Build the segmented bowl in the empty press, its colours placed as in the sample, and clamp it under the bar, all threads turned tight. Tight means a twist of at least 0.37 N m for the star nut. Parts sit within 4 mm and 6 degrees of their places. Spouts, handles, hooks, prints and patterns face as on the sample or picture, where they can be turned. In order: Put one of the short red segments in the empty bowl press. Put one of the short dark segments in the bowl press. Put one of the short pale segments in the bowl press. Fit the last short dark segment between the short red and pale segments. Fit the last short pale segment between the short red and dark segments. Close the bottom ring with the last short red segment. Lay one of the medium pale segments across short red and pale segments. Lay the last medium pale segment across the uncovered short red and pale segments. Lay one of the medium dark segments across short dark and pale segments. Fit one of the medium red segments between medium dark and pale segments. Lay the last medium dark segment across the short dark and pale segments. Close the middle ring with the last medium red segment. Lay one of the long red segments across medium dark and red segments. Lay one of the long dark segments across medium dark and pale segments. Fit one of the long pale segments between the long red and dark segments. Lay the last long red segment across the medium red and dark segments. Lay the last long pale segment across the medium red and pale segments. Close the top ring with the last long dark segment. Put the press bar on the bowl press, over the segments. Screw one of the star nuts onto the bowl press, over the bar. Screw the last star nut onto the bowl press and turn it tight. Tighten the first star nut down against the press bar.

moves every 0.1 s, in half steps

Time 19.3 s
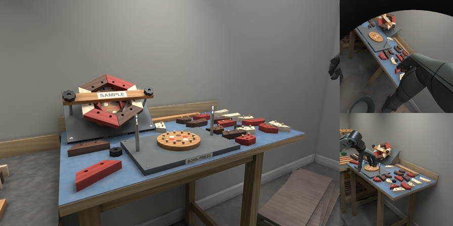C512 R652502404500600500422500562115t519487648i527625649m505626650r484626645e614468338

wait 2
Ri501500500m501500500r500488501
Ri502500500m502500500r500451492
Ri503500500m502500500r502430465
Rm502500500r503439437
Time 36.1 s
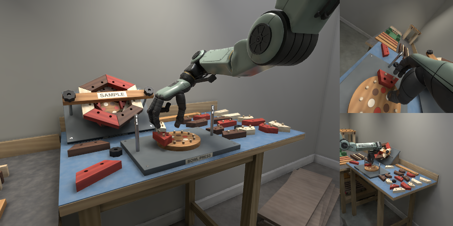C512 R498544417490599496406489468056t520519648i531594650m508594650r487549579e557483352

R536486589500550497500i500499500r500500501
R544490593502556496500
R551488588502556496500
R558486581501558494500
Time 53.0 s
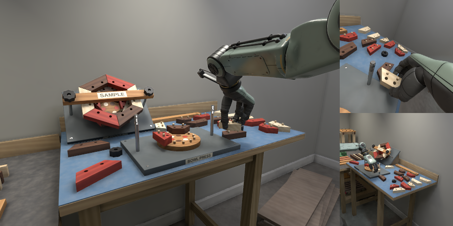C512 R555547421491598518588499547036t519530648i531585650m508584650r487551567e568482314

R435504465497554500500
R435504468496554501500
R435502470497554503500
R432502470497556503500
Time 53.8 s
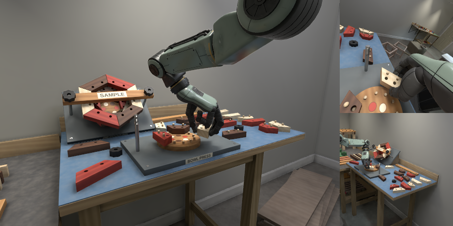C512 R528548408507598520595500469036t519530648i531585650m508584650r487551567e544471337

R460504486497532503500
R470504491497524503500
R479504494497518503500
R487502497t503539486m499479492r500501500
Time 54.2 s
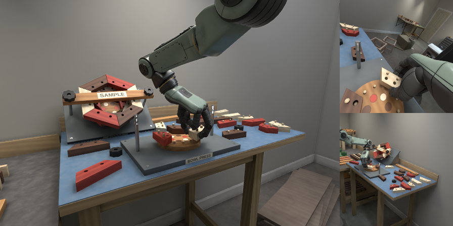C512 R521549405510598517587500450036t519530648i531585650m508584650r487551567e537465344

R496500498498502501500
hold
hold
hold
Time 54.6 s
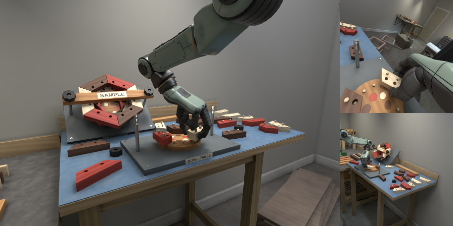C512 R520549405510598516586500450036t518529648i531584650m508584650r486552567e536464345

hold
R496504501500498500500
R494506502
R496506501502498499500
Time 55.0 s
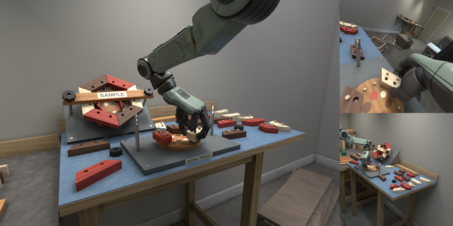C512 R519550406510598517587500450036t518529648i531584650m508584650r486552567e536464346

R500506500
R500506500
R500508500
R500512500
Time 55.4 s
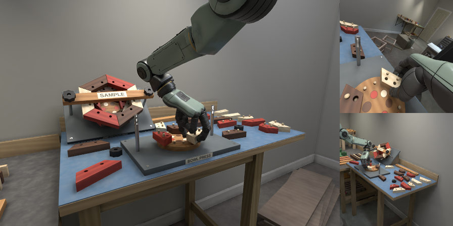C512 R519552405510598517587500451036t518529648i531584650m508584650r486552567e535463346

R500514500
R498514501
R497512500
R497510500
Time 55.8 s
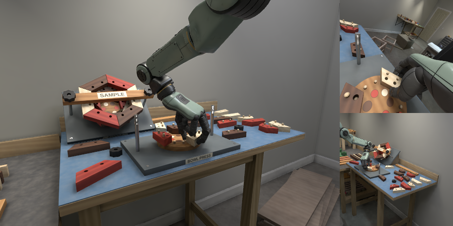C512 R519553406510598517587499451036t518530648i531585650m508584650r486552567e533461348

hold
R498510501498500501500t505539486
R497510500
Rt504530491i498484496m500484494
R497508500t501510498i499494499m500494498
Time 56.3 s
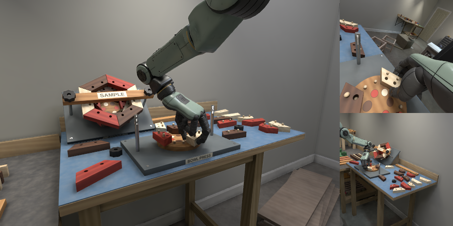C512 R519554406510598517587499451036t519530648i531585650m508584650r486552567e533461348

R497506500t499500500i500501500m499500500
R498504501t499499500m499500500
R498502501m499500500
R500498500t500499500i500501500m500501500
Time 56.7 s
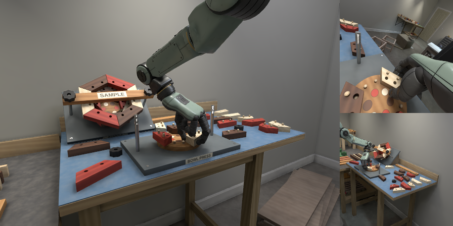C512 R519554406510598517587499451040t518527649i531587650m507586650r486552567e533461348

R500496500t500498500i500502500m500502500
R500496500t501492500i500507500m501506500r500498503
R500492500t501491500i500508500m501508500r500497507
R500472503500496500500t501494500i500505500m501505500r500497508
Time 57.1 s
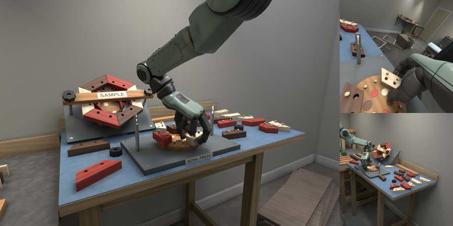C512 R519553406510598517587500451052t519521649i531593650m508592650r487550570e534462347

R499452506498490501500i500501500m500501500r500498508
R502454512496478501500i499498500r500500506
R502468522493466501500r500500504
R500480531490456503500
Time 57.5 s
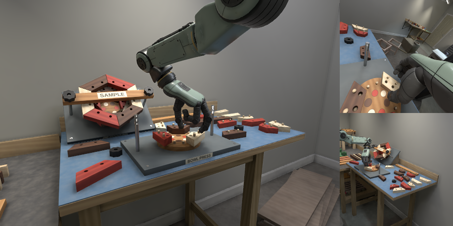C512 R519544408506599515594499466055t519519649i531593650m508593650r487549579e538466343

R496490537487448503500
R496494537488444502500t500501500
R497494538490444500500
R497494538489444499500
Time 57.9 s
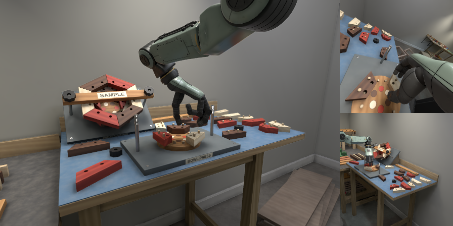C512 R518542416500600506600500507055t519519649i530593650m508593650r487548579e540468341

R496496537487446497500
R496496537489446496500
R493496536492448496500
R494496531492456496500
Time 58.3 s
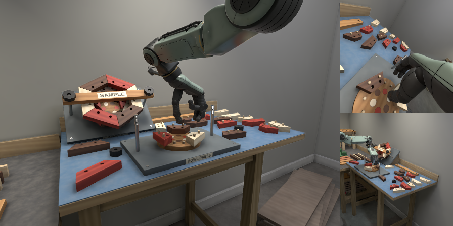C512 R517541424502600496588500547055t519519649i530593650m508593650r487548579e542469341

R496498524495462497500
R498498520497470497500
R499498514497478497500
hold
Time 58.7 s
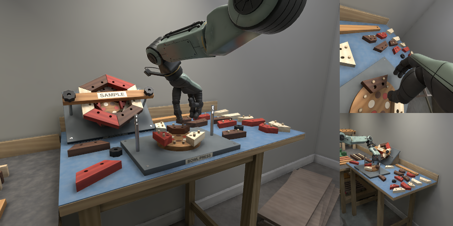C512 R516540429507600493575500567055t519519649i530593650m508593650r487548579e543469341

R498500501500498500500
hold
R500500500
R500500500
B507500499
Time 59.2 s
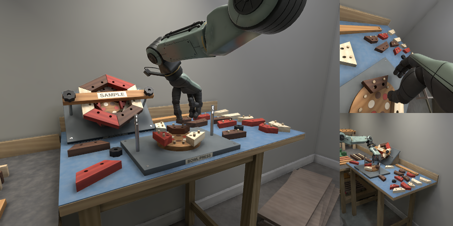C512 R516540429507600493574500567055t519519649i530593650m508593650r487548579e543469341

B518500499
B530500500
B539500500
B547500500
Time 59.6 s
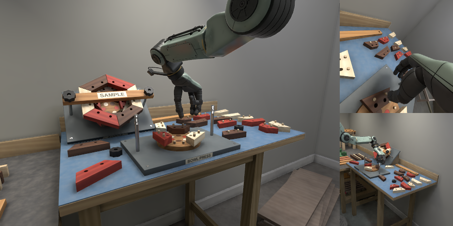C512 R518540443507600493574499567055t519519649i530593650m508593650r487548579e545469353

B552500500
B554500500
B553500500
B548500500
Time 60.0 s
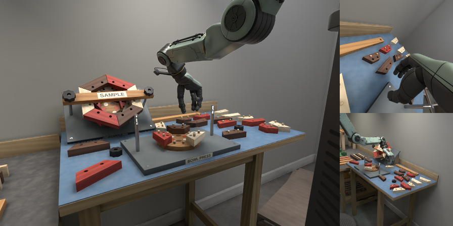C512 R522540467507600493574500567055t519519649i530593650m508593650r487548579e548469376

B541500500
B531500500
B520500500
hold
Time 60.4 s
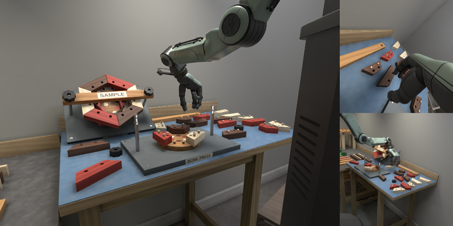C512 R524541479507600493574500567055t519519649i530593650m508593650r487548579e551469390

hold
hold
hold
hold
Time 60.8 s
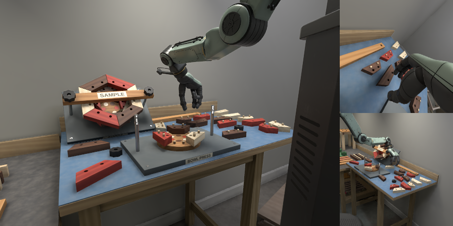C512 R524540478507600493574499567055t519519649i530593650m508593650r487548579e551469390

hold
R500500500
hold
hold
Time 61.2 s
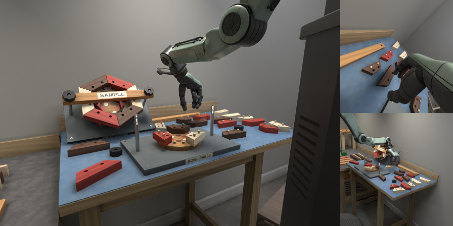C512 R524540478507600493574500567055t519519649i530593650m508593650r487548579e551469390

hold
R499504511497486497500
R497508518496472495500
R496510524495462494500
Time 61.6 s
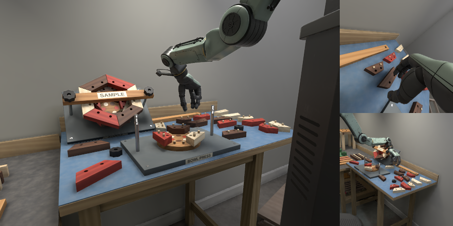C512 R523541481510599492564499577055t519519649i530593650m508593650r487548579e551469391

R494512528494456492500
R494514531494452492500
R494514533495450491500
R494514533497448490500
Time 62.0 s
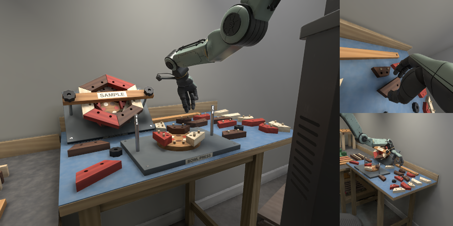C512 R522544488521598493531500595055t519519649i530593650m508593650r487548579e552469392

R492514532500448490500
R493514529500450490500
R494514528500450490500
R495514529502452490500
